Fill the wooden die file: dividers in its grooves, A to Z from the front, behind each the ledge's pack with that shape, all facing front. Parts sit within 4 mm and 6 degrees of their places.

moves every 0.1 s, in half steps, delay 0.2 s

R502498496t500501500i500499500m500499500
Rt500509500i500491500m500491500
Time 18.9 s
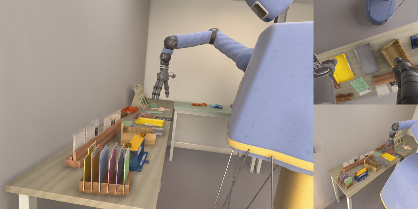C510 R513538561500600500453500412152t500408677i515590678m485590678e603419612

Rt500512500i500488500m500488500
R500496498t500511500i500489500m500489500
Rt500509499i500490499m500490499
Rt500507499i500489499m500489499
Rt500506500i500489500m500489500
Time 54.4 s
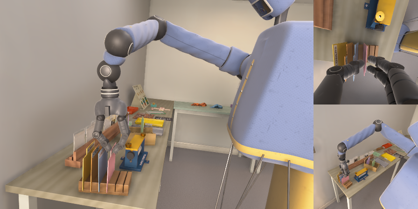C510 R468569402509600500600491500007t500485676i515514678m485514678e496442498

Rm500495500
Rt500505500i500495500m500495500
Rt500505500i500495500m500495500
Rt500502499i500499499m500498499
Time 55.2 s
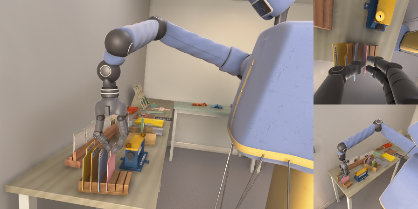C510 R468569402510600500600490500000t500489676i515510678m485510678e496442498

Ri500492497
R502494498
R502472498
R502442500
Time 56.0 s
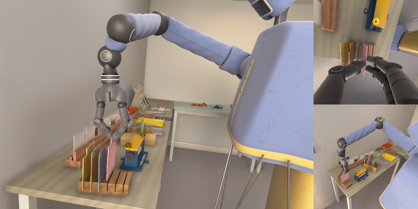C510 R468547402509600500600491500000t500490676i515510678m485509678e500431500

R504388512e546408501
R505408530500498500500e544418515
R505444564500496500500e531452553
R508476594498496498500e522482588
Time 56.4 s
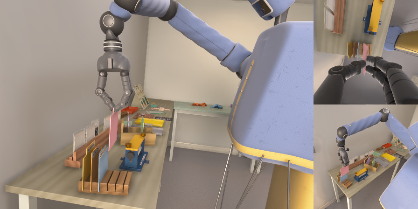C510 R469526405509600500600491501000t500490676i515510678m485509678e510412501

R508492618498496498500
R512496626498494500500
R515496628498494500500
R514498626498494498500e536496611
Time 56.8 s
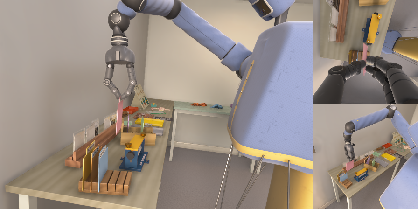C510 R470524429509600498600491505000t500490676i515510678m485509678e515409524

R512498626498494498500e542496607
R512498626498494498500e546500603
R511498630500494500500e550502601
R511496628500494500500e554502595
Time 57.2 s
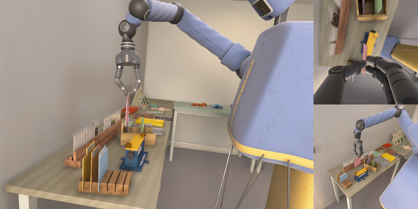C510 R473524460510599496599491510000t500490676i515510678m485509678e525408549

R512496626498494498500e556504591
R512498624498494498500e558506587
R510498626500494500500e560506581
R510498626500494500500e562508577
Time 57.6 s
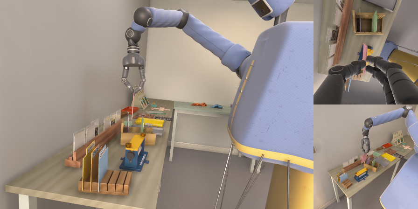C510 R475524488510599494598491515000t500490676i515510678m485509678e538408569

R512498620500494500500e559508569
R512502610500494498500e553512559
R508526588500496498500e533522547
R505554560500498500500e511534536
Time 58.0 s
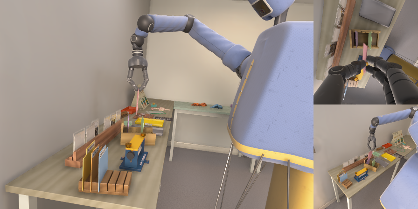C510 R477524511511599493598491519000t500490676i515510678m485509678e551410585

R501586530502498500500e487548526
R500602508
R502590498e468568519
R502566496
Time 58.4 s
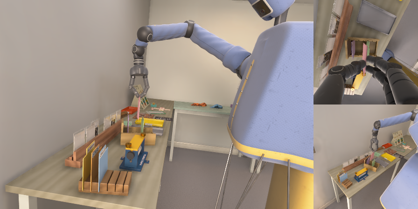C510 R478541520511599493597490520000t500490676i515510678m485509678e550419591

R504536498
R504510496
R502498496
hold
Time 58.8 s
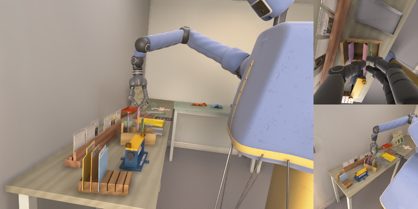C510 R478551520511599493598490520000t500490676i515510678m485509678e547427593

hold
hold
hold
hold
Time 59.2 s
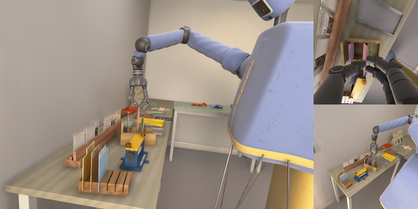C510 R478551520511599493598491520000t500490676i515510678m485509678e547427593

hold
hold
R502496496
hold
R502496496
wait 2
R500502498500498500500
R500508498
R500512498500498500500
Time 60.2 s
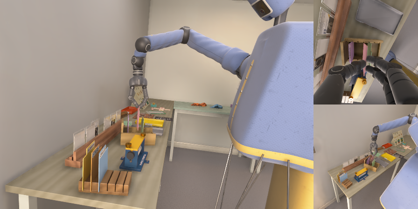C510 R478551520511599493597491520000t500490676i515510678m485509678e547427593

R502512498
R502508502
R502506504
R502510502
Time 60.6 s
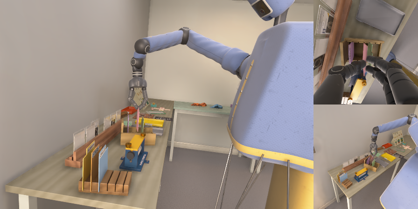C510 R478554520511599493597490521000t500490676i515510678m485509678e546428593

R502514498
R500510498
hold
R502498496
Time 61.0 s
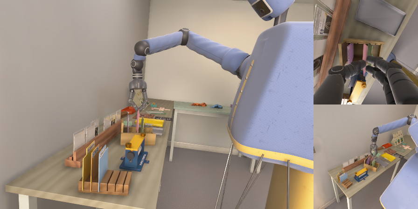C510 R478556521511599493597490521000t500490676i515510678m485509678e545430594

hold
R502500496
R502516490506500502500
R504532484510500502500
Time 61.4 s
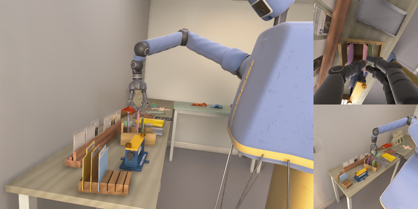C510 R478557521511599493597491521000t500490676i515510678m485509678e545430594

R504540478512500502500e463510473
R504538480510500504500e467510475
R504530488506500506500
R504520494500500508500
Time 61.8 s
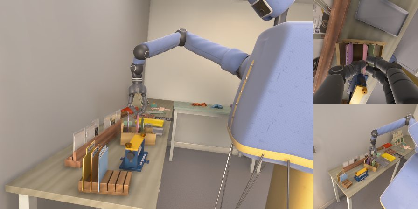C510 R478564518510599500597490521000t500490676i515510678m485509678e538432588

R504508498
hold
hold
hold
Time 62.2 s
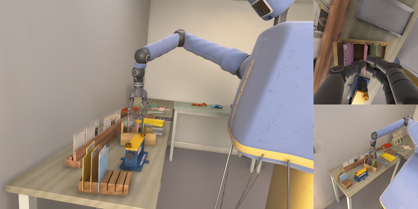C510 R478568517506600501598494521000t500490676i515510677m485509678e538433589

Rt500495499i500504500m500504500
Rt500496499
Rt500496499
Rt500494500i500503500m500503500
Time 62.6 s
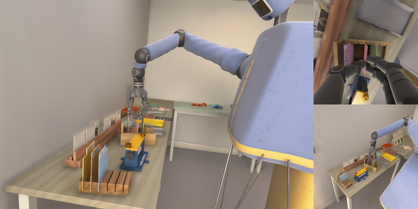C510 R478568517506600501598494521002t500487675i515511677m485511677e538434589

Rt500493502
Rt500495502i500502501m500501501
hold
hold
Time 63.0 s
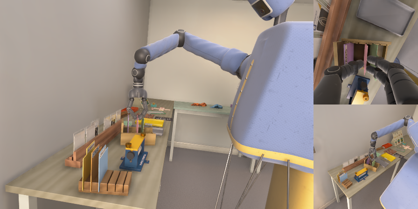C510 R478568517506600501598494521010t500480677i515512677m485512678e538434589

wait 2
R502482498t500502499
R502462496t500505498i500499499m500499499
R502442488t500509497i500495498m500496498
R499438474502502502500t500510496i500492497m500493497
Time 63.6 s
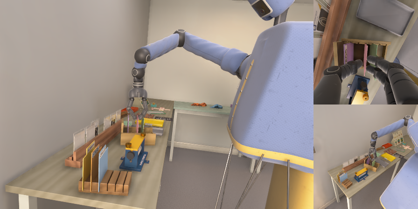C510 R478566517506600501598494521010t500481676i515513678m485512678e539432589

R493456444502504500500t500498501i500502501m500502501e481474466
R488482412500504498500t500496503i500505502m500505502e455488445
R482494386500504498500e437498427
R481498370500506498500e428504417
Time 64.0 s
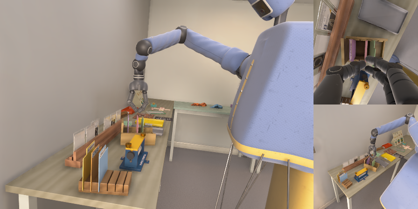C510 R477556506506600501598494519003t500485675i515511677m485511677e536426582

R483498364500508500500e428508409
R483498362500506500500m500501500e432510407
R483496364500506500500e436512403
R483496364500506500500e440514401
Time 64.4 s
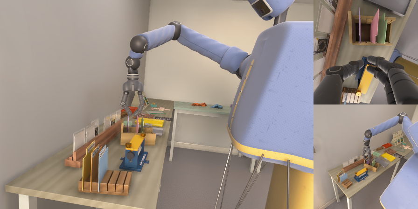C510 R472556478507600501599493514007t500484677i515514678m485514678e520426562

R481498362498508500500e444516397
R481498366498508500500e452516397
R483498364498506500500e456518393
R483498366500506500500e460520391
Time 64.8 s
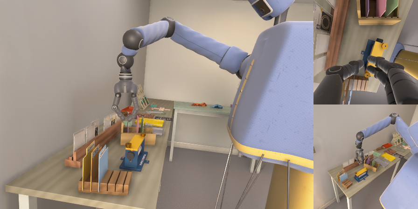C510 R468556453508600501599492509008t500484677i515514678m485514678e508428538

R481498364500506500500e464522387
R483498366498506500500e470522387
R486500376498506500500e478520392
R486504390498506500500
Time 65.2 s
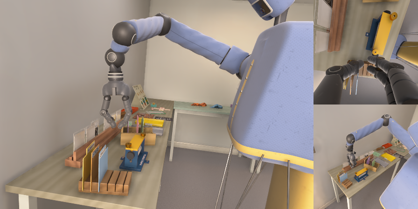C510 R464556420509600501599491504008t500484677i515514678m485514678e501432513

R490520420
R495532452500502502500
R498524480500502502500
R500508494
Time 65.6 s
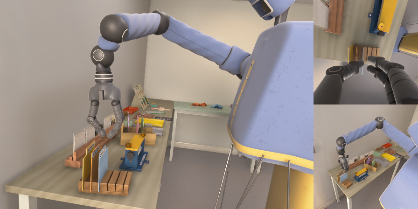C510 R462559403510599501599490501008t500484677i515514678m485514678e498437496

hold
R504498500
hold
hold
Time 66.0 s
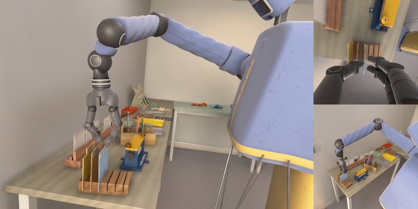C510 R461561401509600500600491500008t500484677i515514678m485514678e497438495

hold
hold
R502498502
hold
hold
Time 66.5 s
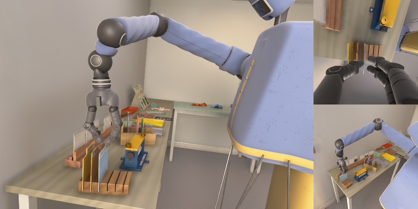C510 R461561402509600500600491500008t500484677i515514678m485514678e497438495

hold
R502514500
R504528500
R502532500
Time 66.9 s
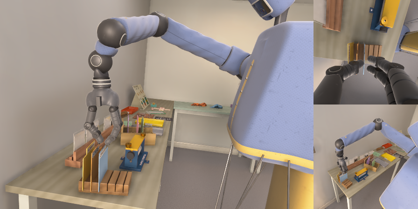C510 R461562402509600500600491500008t500484677i515514678m485514678e497439496

R502528500
R502518500
R504506500
Rt500499500
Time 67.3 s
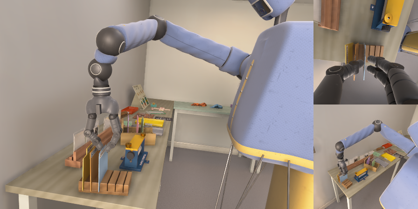C510 R461569402509600500600491501007t500485676i515514678m485514678e496443495

hold
Rt500504500i500496500m500496500
Rm500495500
Rt500504500i500495500m500495500
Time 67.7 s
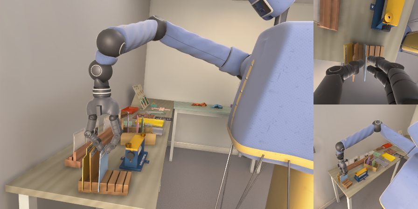C510 R461569402509600500600491501006t500485676i515513678m485514678e495443496

Rt500505500i500495500m500495500
Rt500503499i500499499m500498499
Rt500507497i500496498m500496498
Rt500511494i500493496m500492496
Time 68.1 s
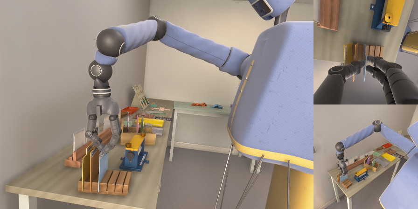C510 R461569402509600500600491500000t500488677i515510678m485510679e495443496

Ri500492496
Rt500511495i500491496m500491496
Ri500491497
R502494500
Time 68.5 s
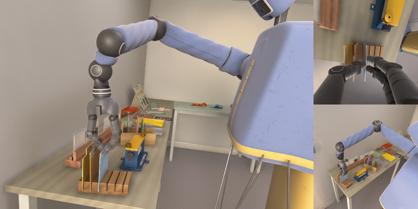C510 R461569402509600500600491500000t500490676i515510677m485510678e495443496

R502470500
R502442498
R502408498e520444504
R502384498e526430503
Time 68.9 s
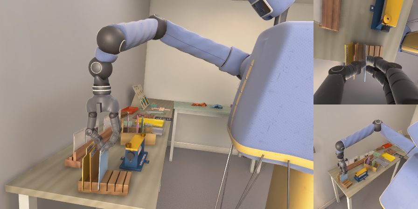C510 R461561402509600500600491501000t500490676i515509678m485509678e497439496

R502370500e530426501
R502374502500500498500e534426499
R504388510e546412499
R511410526e544420513
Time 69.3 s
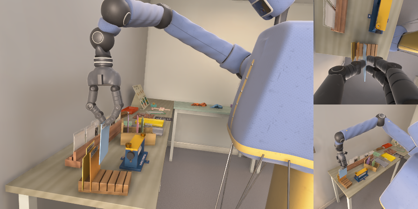C510 R461537402509600500600491501000t500490676i515509678m485509678e504423497

R521444554500498500500e531452551
R528472583498496500500e520478588
R532490609498494498500e520490612
R536496621498494498500e524492622
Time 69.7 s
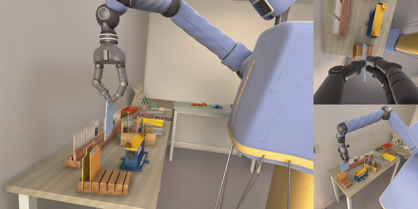C510 R465524413509600499600491502000t500490676i515509678m485509678e511410508

R540498621498494498500e530494623
R540498619498494498500e536496619
R540498619498494498500e542500617
R538500621e548500613
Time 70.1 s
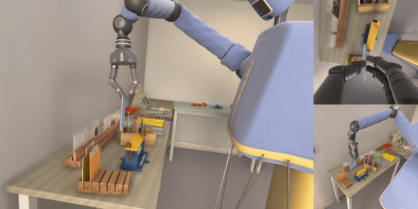C510 R474524443509600497599491507000t500490676i515509678m485509678e518408535

R538498619500496498500e554500607
R538498619498494498500e560502607
R538498619498494498500
R538498619500494498500
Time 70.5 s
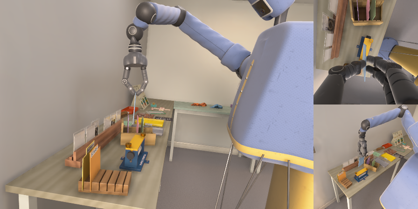C510 R481524466510599495599491511000t500490676i515509678m485509678e531408560

R538498619500494498500e572508593
R536498619500494500500e578508590
R538498619500494500500e582512588
R538498617498494498500e582516582
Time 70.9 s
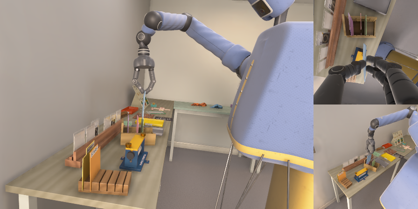C510 R489524493510599494598491515000t500490676i515509678m485509678e547410581

R536498611498494498500e577518572
R532504603e571520565
R526528582502496500500e547528551
R517556554e519538538
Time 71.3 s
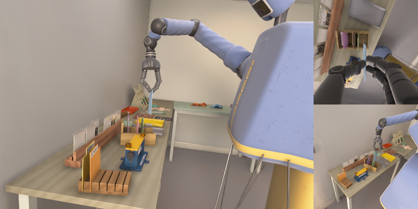C510 R497525517511599492598491519000t500490676i515509678m485509678e565413598

R508586524502498498500e488550524
R502602506e470556515
R500590498e470550511
R502564496e478552516
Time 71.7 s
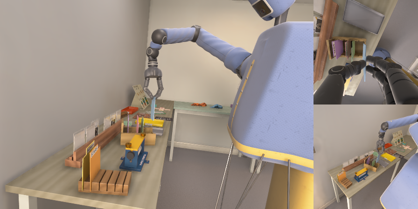C510 R499542525512599492597490521000t500490676i515509678m485509678e564423603

R504532496e490540516
R504510498
R502500498
hold
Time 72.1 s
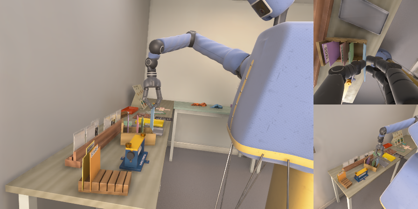C510 R499551525512599493597490521000t500490676i515509678m485509678e561430605

hold
hold
hold
hold
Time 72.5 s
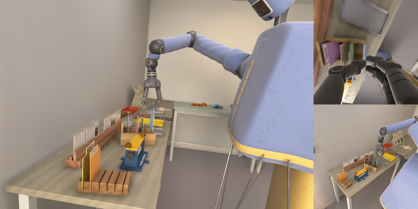C510 R499552525512599493597490521000t500490676i515509678m485509678e561430605

hold
hold
R500496494
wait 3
R502500496
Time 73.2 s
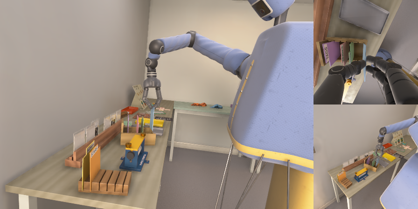C510 R499551525512599493597490521000t500490676i515509678m485509678e561430605

R502502496
R502506496
R502508498
R500508502
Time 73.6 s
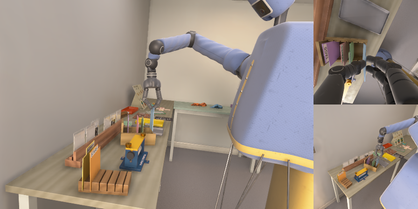C510 R499552525512599493597490521000t500490676i515509678m485509678e560431605

R500506504
R500510502
R502514498
R502510498
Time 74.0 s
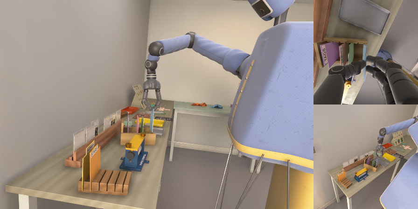C510 R499555526512599493597490521000t500490676i515509678m485509677e560432606

hold
Ri500490495m500492497
hold
R502498496
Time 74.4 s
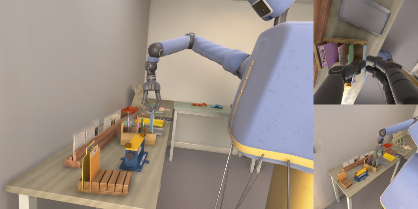C510 R499556526512599493597490521000t500490676i515510678m485509677e560433606

R502490496
R502482496
R502476498
R502476496
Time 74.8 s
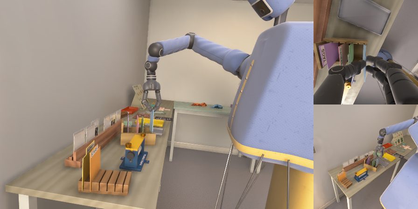C510 R499555526512599493597490521000t500490676i515509678m485509678e560432606

R502480490508500502500e494478486
R504484486514498504500
hold
R502496494504500500500
